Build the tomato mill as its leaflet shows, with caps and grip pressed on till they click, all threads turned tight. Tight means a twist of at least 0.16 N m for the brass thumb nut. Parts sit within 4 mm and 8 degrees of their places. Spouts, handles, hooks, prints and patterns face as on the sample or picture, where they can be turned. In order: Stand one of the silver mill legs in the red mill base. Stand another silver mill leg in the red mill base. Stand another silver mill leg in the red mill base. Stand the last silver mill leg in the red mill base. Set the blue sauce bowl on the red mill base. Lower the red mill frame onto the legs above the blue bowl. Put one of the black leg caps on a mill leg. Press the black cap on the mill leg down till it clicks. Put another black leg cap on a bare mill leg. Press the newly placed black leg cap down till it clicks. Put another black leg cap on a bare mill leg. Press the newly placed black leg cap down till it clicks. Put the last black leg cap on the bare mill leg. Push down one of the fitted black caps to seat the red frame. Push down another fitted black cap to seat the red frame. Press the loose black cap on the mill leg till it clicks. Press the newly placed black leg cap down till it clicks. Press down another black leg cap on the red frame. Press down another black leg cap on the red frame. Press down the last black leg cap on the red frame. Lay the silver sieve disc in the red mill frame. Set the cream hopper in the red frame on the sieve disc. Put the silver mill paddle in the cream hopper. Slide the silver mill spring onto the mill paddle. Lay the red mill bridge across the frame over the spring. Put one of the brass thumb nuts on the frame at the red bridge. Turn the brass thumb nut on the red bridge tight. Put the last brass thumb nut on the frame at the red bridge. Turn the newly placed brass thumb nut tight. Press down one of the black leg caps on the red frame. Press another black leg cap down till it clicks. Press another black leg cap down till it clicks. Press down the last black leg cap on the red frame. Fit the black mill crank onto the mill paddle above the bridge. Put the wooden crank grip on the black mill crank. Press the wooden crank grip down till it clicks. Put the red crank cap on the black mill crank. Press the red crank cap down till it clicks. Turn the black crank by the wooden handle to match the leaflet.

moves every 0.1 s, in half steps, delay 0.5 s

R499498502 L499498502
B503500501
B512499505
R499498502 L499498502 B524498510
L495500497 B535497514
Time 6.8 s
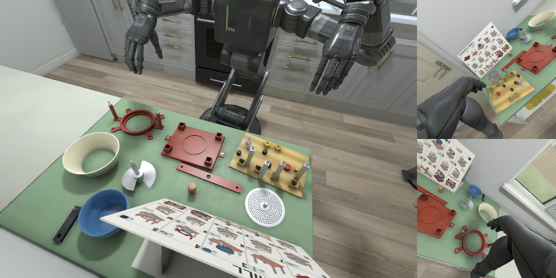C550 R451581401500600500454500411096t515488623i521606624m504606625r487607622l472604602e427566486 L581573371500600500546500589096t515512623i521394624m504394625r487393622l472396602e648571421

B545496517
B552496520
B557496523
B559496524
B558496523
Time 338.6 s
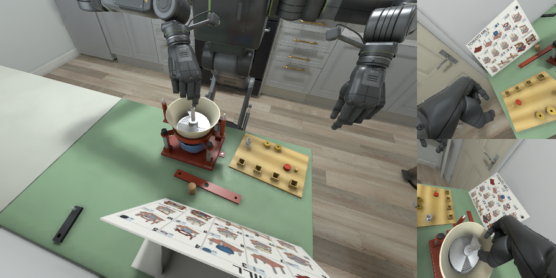C550 R489584358500600497532497405016t515525624i515569625m507544574r490540566l479539560e412537422 L585584339500600500533500594014t515474624i515433626m506456574r490460566l478461560e650543416

R393486554502522501500 L409572543e460518431
R393488554502522501500 L410572544
R393490554502524501500 L410570541
R392494556503524499500 L415570540
R392502556503524499500e475506611 L423568535
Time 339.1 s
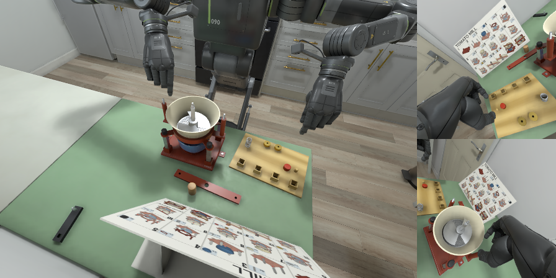C550 R470581368500600497518497402016t515525624i515569625m507544574r490540566l479539560e399536438 L569597346500600500533500594020t515477624i515428626m506456574r490460566l478461560e646545407

R392508556503524499500e481508612 L448556525
R393510554500524500500 L473542514
R394514555502522501500 L494528506
R395510554502522501500
R399510551503522499500
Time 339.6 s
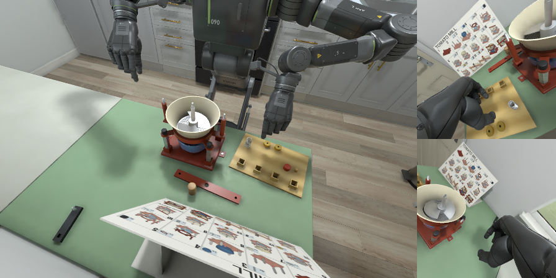C550 R444578381499600498499498400016t515525624i515569625m507544574r490540566l479539560e389538462 L547614356500600500533500594020t515477624i515428626m506456574r490460566l478461560e633552390

R407510547501522498500
R426508537500516500500
R450506526500512500500
R477502512
hold
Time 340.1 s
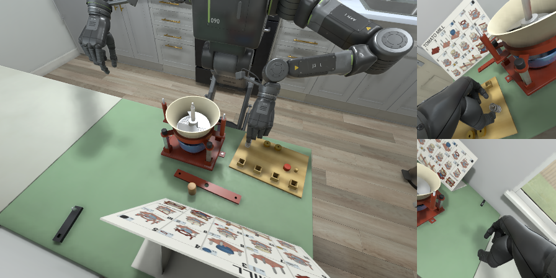C550 R418581394499600499480499402016t515525624i515569625m507544574r490540566l479539560e386541488 L540624359500600500533500594020t515477624i515428626m506456574r490460566l478461560e626558385

R500498500
hold
hold
hold
R503498499
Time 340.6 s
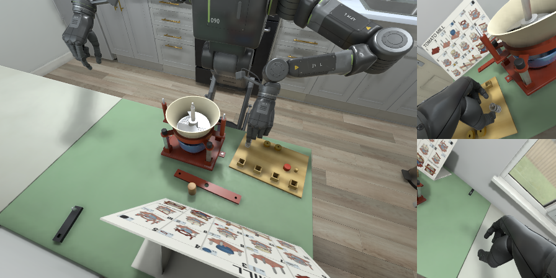C550 R402583402500600500467500406016t515525624i515569625m507544574r490540566l479539560e389542501 L540624359500600500533500594020t515477624i515428626m506456574r490460566l478461560e626558385

R504498498
hold
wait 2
L503512499500498500500
L503526499
L502534501
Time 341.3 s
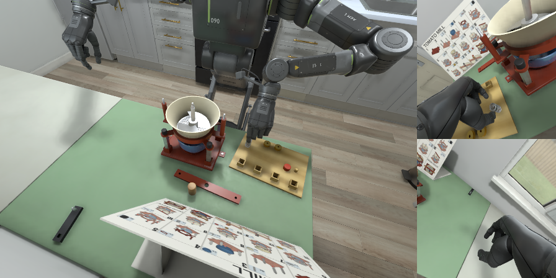C550 R402583402500600500467500406016t515525624i515569625m507544574r490540566l479539560e389542501 L540624359500600500533500594020t515477624i515428626m506456574r490460566l478461560e626558385

L502532501
L502520501
hold
hold
hold
Lt500495500i500505500
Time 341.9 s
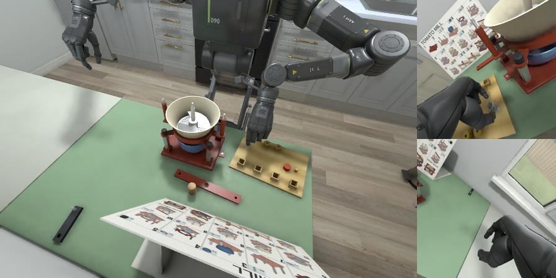C550 R402583402500600500467500406016t515525624i515569625m507544574r490540566l479539560e388542501 L540628359500600500532500595020t515477624i515428626m506456574r490460566l478461560e626560385

hold
Lt500495500i500506500
Lt500496500i500506500
Lt500496500i500506500
Li500506500
Lt500496500i501506500
Lt500498499i500504498
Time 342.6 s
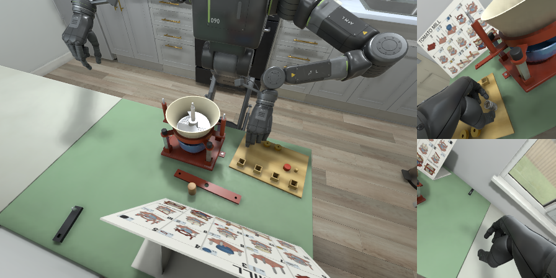C550 R402583402500600500467500406016t515525624i515569625m507544574r490540566l479539560e388542501 L540630359500600500532500595015t515474624i515432626m506456574r490460566l478461560e626561385

Lt500493498i501508497m500500498r500500498l501500498
Lt501488497i502511496m500500497r500500497
Lt501488497i502510497l501499497
Lt501488497m500500497r500500497
Li501511497m500500497r500500497l501500497
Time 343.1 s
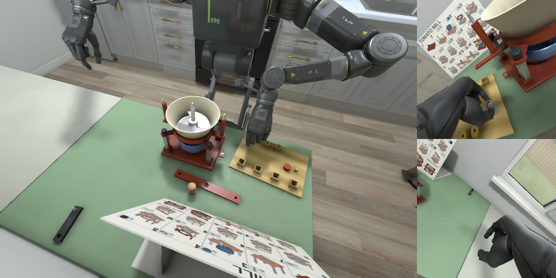C550 R402583402500600500467500406016t515525624i515569625m507544574r490540566l479539560e388542501 L540630359500600500532500595009t515471625i515438626m506456574r490460566l478461560e626561385

Lm500500497l500500498
Lm500500497r500500497l500500498
Lm500500497l500500498
L500486500
L500470500m500500497r500499497l500499498
